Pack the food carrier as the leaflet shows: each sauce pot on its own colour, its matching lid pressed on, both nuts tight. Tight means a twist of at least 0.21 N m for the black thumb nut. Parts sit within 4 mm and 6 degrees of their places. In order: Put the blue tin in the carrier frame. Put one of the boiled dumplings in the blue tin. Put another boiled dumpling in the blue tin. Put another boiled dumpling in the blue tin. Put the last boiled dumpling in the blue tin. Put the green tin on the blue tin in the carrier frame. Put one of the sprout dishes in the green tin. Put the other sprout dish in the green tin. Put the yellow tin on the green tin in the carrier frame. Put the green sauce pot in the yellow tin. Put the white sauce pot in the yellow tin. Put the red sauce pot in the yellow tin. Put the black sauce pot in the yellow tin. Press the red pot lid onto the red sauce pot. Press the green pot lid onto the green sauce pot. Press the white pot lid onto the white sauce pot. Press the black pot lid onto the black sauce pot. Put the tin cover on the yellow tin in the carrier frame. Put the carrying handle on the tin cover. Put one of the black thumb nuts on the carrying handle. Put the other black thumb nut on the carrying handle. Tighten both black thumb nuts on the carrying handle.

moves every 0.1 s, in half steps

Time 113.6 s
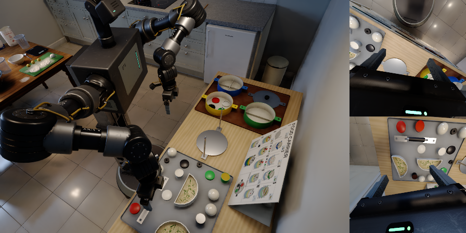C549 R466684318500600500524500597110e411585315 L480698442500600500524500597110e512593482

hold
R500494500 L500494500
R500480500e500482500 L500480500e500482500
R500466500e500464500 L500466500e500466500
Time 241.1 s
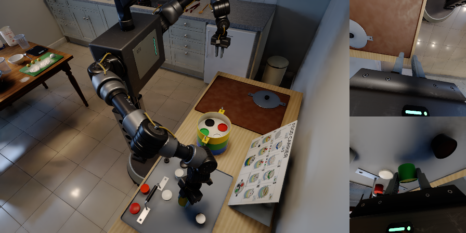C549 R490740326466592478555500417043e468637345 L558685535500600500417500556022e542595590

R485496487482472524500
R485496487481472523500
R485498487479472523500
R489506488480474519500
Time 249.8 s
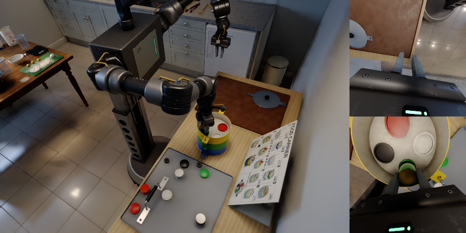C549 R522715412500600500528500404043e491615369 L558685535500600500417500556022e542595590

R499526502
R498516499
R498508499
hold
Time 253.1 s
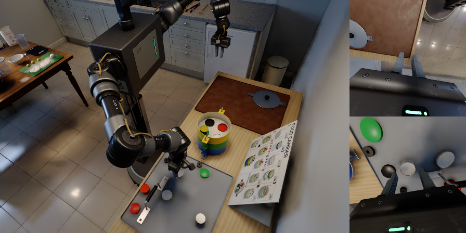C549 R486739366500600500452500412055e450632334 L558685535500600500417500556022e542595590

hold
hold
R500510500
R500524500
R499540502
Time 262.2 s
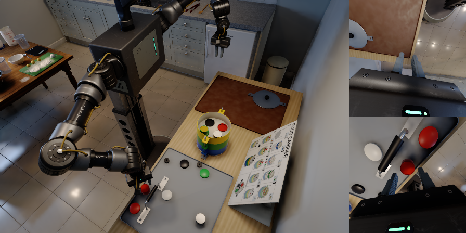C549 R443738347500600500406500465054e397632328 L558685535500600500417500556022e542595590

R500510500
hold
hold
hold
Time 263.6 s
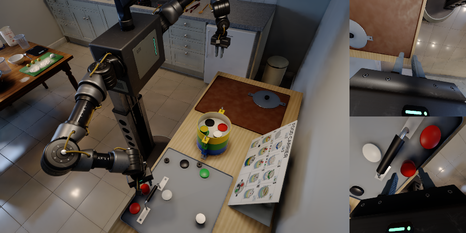C549 R443742347500600500406500465054e399633328 L558685535500600500417500556022e542595590

R500544500
R500538500
R500526500
hold
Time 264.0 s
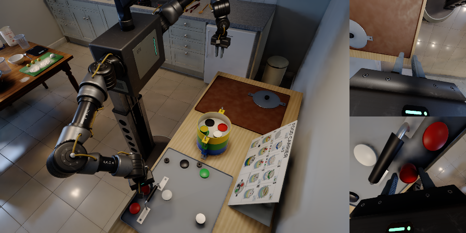C549 R443749347500600500406500465054e403636328 L558685535500600500417500556022e542595590

hold
hold
hold
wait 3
R498500499
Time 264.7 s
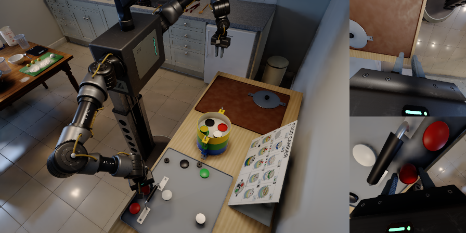C549 R443749347500600500406500465054e403637328 L558685535500600500417500556022e542595590

hold
hold
hold
R500500500500500500460
R500500500500500500460
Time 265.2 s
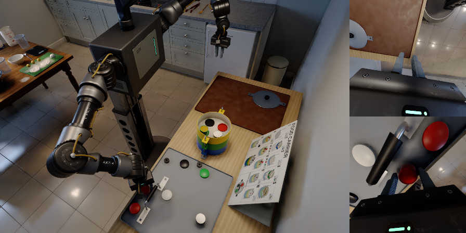C549 R443749347500600500406500465049e402637328 L558685535500600500417500556022e542595590

R500500500500500500460
R500500500500500500490
R500494500500500500490
R500482500500500500490
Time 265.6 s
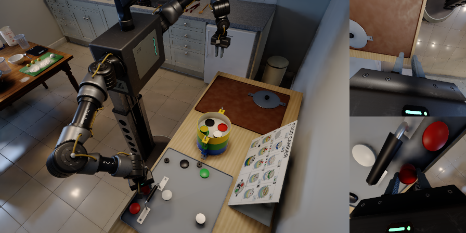C549 R443749347500600500406500465043e402637328 L558685535500600500417500556022e542595590

R500460500
R500434500
R508414507502496501500
R524402518502490501500
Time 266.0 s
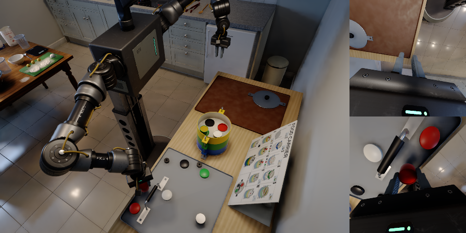C549 R443738347501600500407501464042e397632328 L558685535500600500417500556022e542595590

R545406532499482502500
R564418544499474502500
R578430552499468502500
R584434556499466502500
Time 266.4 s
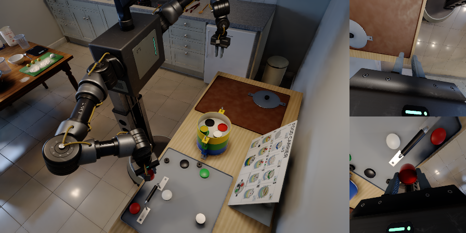C549 R454721355500600500413500450042e407627327 L557685535500600500417500556022e542595590

R586436557500466500500e616456503
R582436555502468501500e612440510
R581436557502466501500e615430521
R581438557500466500500e612430531
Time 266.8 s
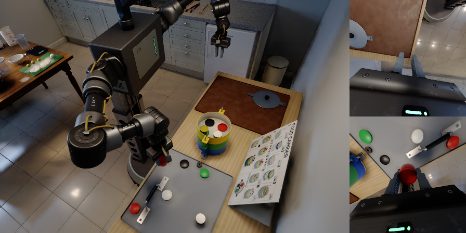C549 R471708366500600500427500431042e429617329 L558685535500600500417500556022e542595590

R585444558500466500500e604436535
R589448560500466500500
R590456562500464500500
R591464565500462500500
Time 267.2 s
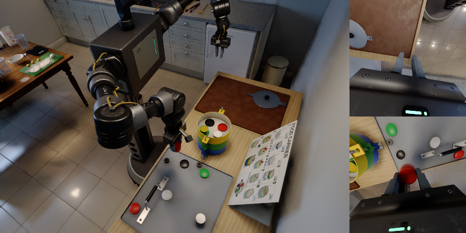C549 R488698378500600500446499416042e450606337 L558685535500600500417500556022e542595590

R593474565500462500500
R595482566501462498500
R597490566501462498500e589488566
R597496566502460499500e583488570
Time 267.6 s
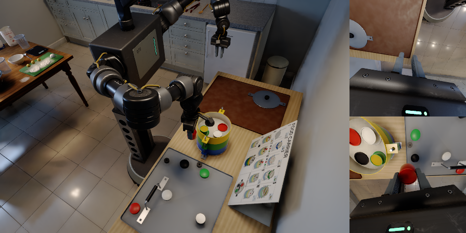C549 R507694391500600500470500405042e469602349 L558685535500600500417500556022e542595590

R597500566500460500500e584496577
R595500566500462500500e577500579
R597500566501462498500e573498586
R597500566501460498500e567498591
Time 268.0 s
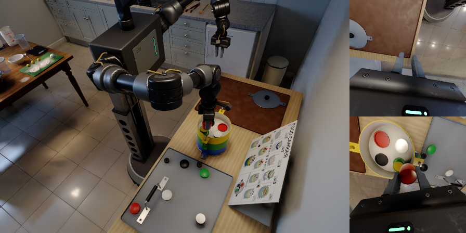C549 R524694402499600500493500400042e485602365 L558685535500600500417500556022e542595590

R595498566501462498500
R588498561501464498500
R575502551501470498500
R556508537499478498500
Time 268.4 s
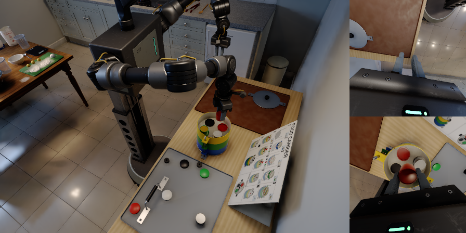C549 R542694415499600500519500402042e496602384 L558685535500600500417500556022e542595590

R534512520499486498500
R514516508
R504512501500498500500
hold
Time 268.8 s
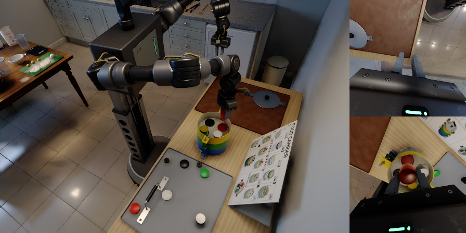C549 R549696419500600500527500404042e499605389 L558685535500600500417500556022e542595590

hold
R498500499
hold
hold
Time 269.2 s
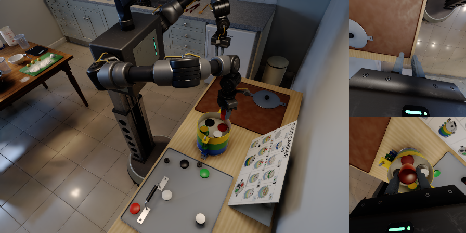C549 R549697419500600500527500404042e499605389 L558685535500600500417500556022e542595590

hold
R500510500
R500522500
R500544500
R500562500
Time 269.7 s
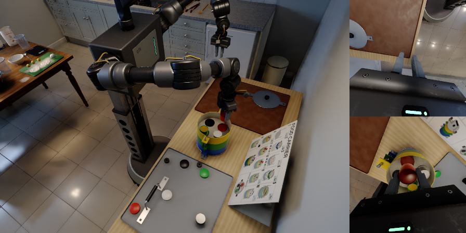C549 R549699419500600500527500404042e500608389 L558685535500600500417500556022e542595590

R500576500
R498576499
R500560500
R498542499
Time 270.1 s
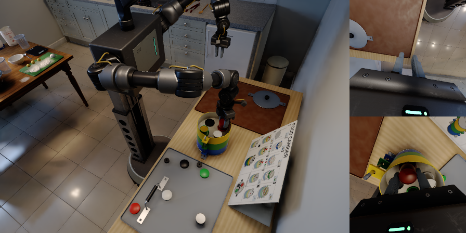C549 R549715419499600500527500404042e502618390 L558685535500600500417500556022e542595590

R500526500
R499518502
hold
hold
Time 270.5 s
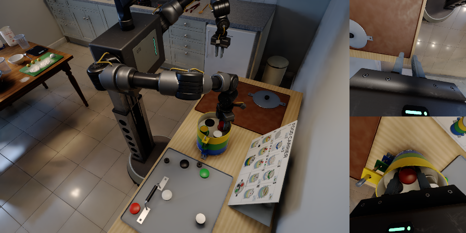C549 R549719419500600500527500404042e502621391 L557685535500600500417500556022e542595590

hold
R498502499502500501512
hold
R498502499500500500500
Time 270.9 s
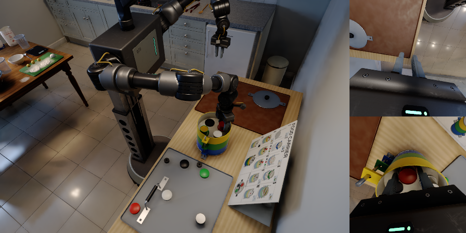C549 R549719419500600500527500404051e502621390 L558685535500600500417500556022e542595590

R500502500
R500498500
R500488500
R498472499
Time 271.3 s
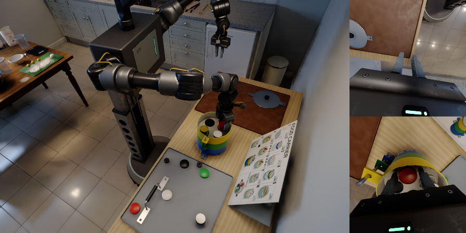C549 R549719419500600500527500404054e502620390 L558685535500600500417500556022e542595590

R497446495500502500500
R496428486500504500500
R487430461500512500500
R475450436500520500500
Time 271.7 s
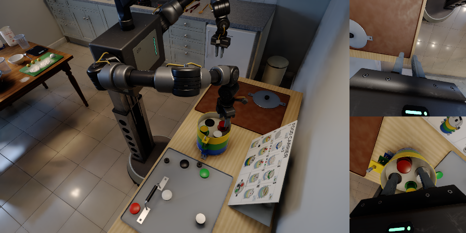C549 R547705415500600500522500402054e500612386 L558685535500600500417500556022e542595590

R465474406499530502500
R461494393501534502500e453490417
R459506386502536501500e450498416
R458514388500536500500
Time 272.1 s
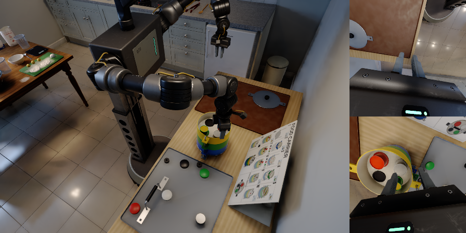C549 R540704396500600500502500400054e491609370 L558685535500600500417500556022e542595590

R458522389500536500500
R459528390500536500500
R461536391500534500500
R461542393499534502500
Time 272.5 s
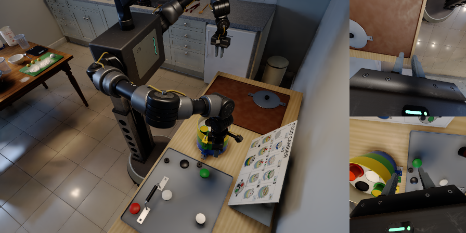C549 R531710372500600501475501403054e480613356 L558685535500600500417500556022e542595590

R461546393499534502500
R462544395498534499500
R460544394498534499500
R460544396498534499500
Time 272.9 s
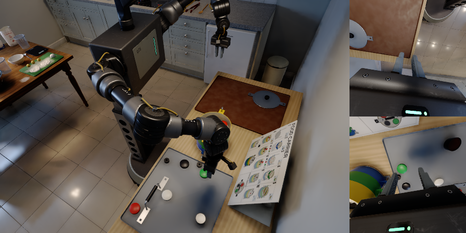C549 R524719351500600500453500412054e471620347 L558685535500600500417500556022e542595590

R460544394500534500500e463530470
R462544395500534500500e471528479
R465544394500534500500
R462544395498534499500
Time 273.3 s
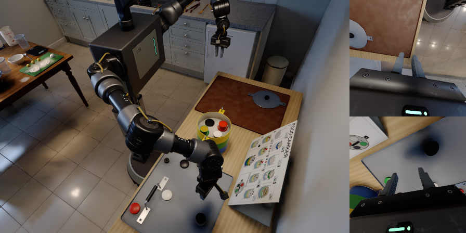C549 R516728330499600501433500425054e465627342 L558685535500600500417500556022e542596590

R463542399498532499500
R465540406498530499500
R472536427500524500500
R480534448498516499500
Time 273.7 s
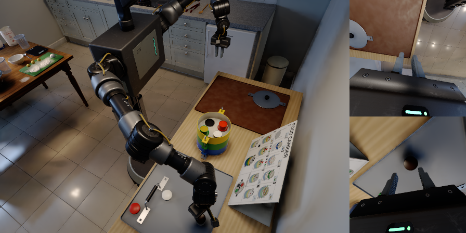C549 R509736313499600501420500439054e463635342 L558685535500600500417500556022e542596590

R491526472498508499500
R497518489498504499500
R501510498
hold
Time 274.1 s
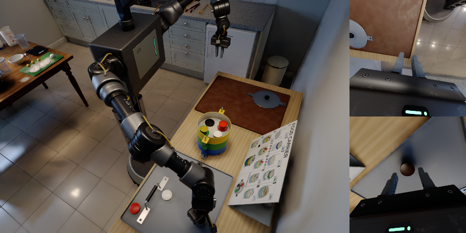C549 R509739310500600500419500442054e464640343 L558685535500600500417500556022e542596590

hold
hold
R500510500
R499524502
R499540502
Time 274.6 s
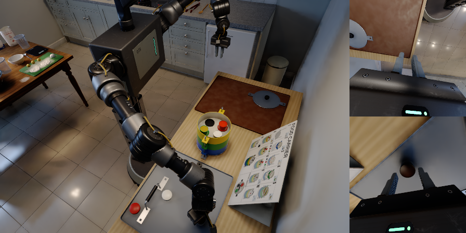C549 R509742311500600500419500442054e465641344 L558685535500600500417500556022e542596590

R500546500
R502540501
R502524501
R500510500
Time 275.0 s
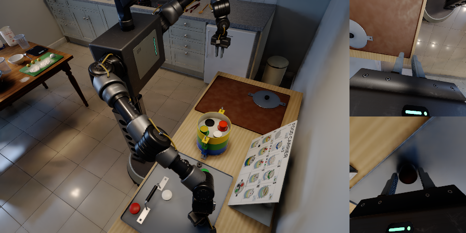C549 R509749311500600500419500442054e468648347 L558685535500600500417500556022e542596590

hold
hold
hold
hold
R500500500500500500460
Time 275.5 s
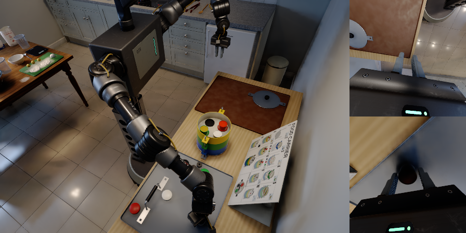C549 R509749310500600500419500442054e468648347 L558685535500600500417500556022e542596590

R500500500500500500460
R499500502500500500460
R499500502500500500490
R499494502500500500490
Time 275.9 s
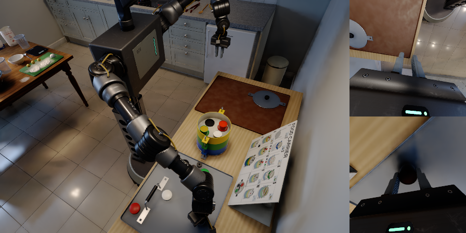C549 R509749311500600500419500442043e468648347 L558685535500600500417500556022e542596590

R499482502500500500490
R504466516501502498500
R509448540
R512436566500506500500
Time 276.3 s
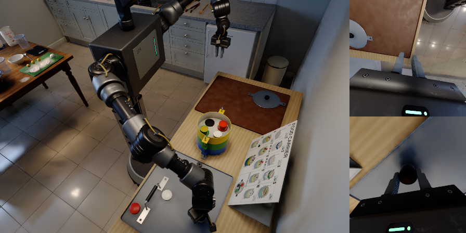C549 R510744314501600500418500442043e464642343 L558685535500600500417500556022e542596590

R516430586502508501500
R517432597502508501500
R520432602502508501500
R520434602501508502500
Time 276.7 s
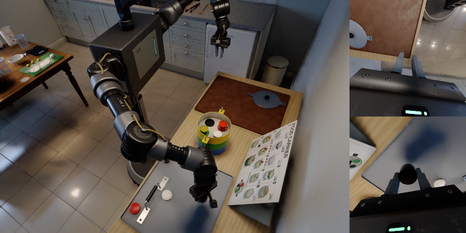C549 R513730332501600500415501447043e459632339 L558685535500600500417500556022e542596590

R519434604501508502500
R519436604501508502500
R519434604502508501500e525458516
R520434602502510501500e533444522
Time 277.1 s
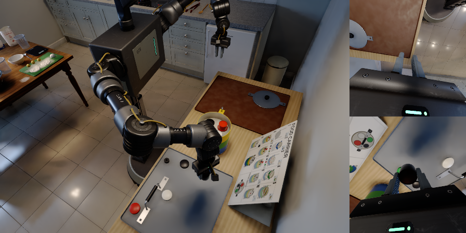C549 R517717352501600500413500451043e462624341 L558685535500600500417500556022e542596590

R520434602500510500500e539438530
R519434604499508502500e545434538
R519438604501508502500e549442546
R521440606501508502500e550444550
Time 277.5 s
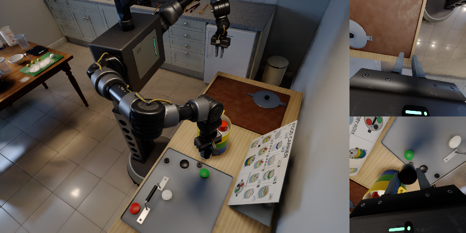C549 R521704372500600500410500457043e470612348 L558685535500600500417500556022e542595590

R520448610502510501500e550446556
R521456613500510500500e553456561
R522466615500510500500e555470566
R524478618502508501500e557484569
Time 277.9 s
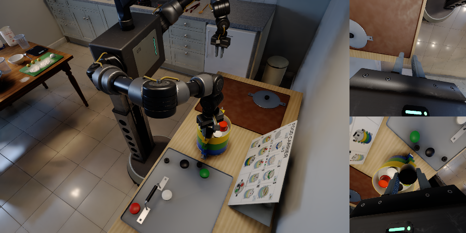C549 R525695394500600500407500463043e481603359 L558685535500600500417500556022e542595590

R523488619502510501500
R524494618500510500500
R522498615500510500500
R518502601500508500500e543490579
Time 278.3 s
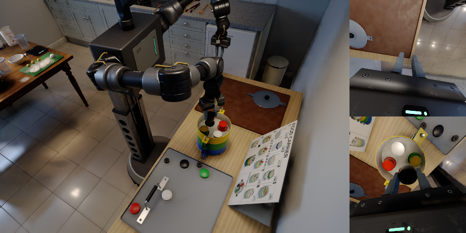C549 R530694417500600500405500469043e492603375 L558685535500600500417500556022e542595590

R514506579502506501500e532484570
R509510548501504498500
R504514522
R501514504
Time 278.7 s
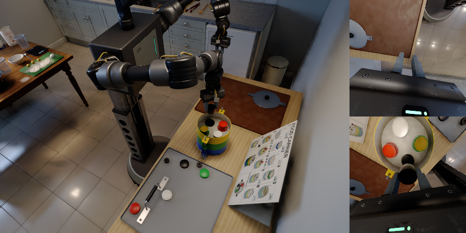C549 R532695429500600500404500473043e497602385 L558685535500600500417500556022e542595590

hold
hold
hold
hold
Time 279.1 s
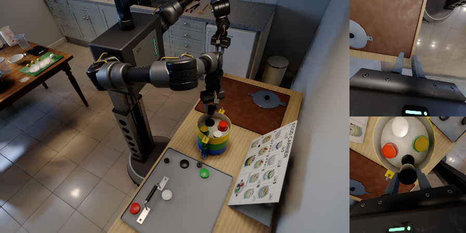C549 R532697429500600500404500473043e497603385 L558685535500600500417500556022e542595590

hold
R498510499
R498522499
R500546500
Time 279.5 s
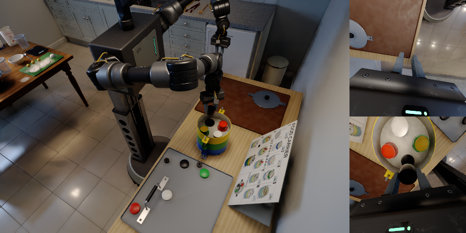C549 R532698429500600500404500473043e498604385 L558685535500600500417500556022e542595590

R500562500
R500574500
R501572498500500500500
R498560499
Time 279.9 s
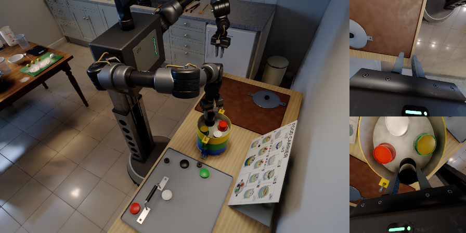C549 R532712429500600500404500473043e500614386 L558685535500600500417500556022e542595590

R500544500
R500526500
R500516500
R500506500
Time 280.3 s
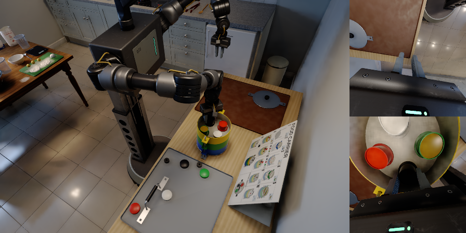C549 R532718429500600500404500473043e501619386 L558685535500600500417500556022e542595590

hold
hold
R498502499500500500512
hold
hold
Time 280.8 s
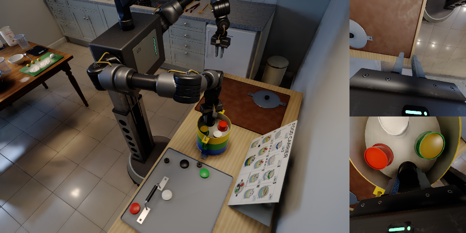C549 R532719429500600500404500473044e501619386 L558685535500600500417500556022e542595590

R500500500
R500492500
R500480500
R498460499e495464496
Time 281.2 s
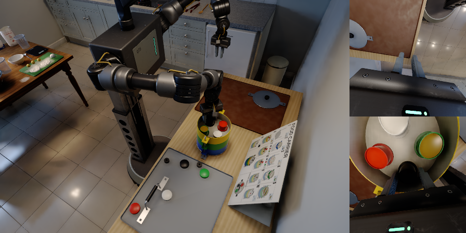C549 R532718429500600500404500473055e500618386 L558685535500600500417500556022e542595590

R493436494
R479430479500496500500
R458440458500494500500
R438462436500490500500
